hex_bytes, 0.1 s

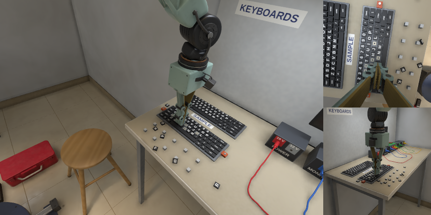R 110 456 471, 0 100 0, -73 0 -68, 0. Base. Camera 495, 5 65 76, 100 -8 0

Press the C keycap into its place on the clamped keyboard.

800800800800800800FF5800800800
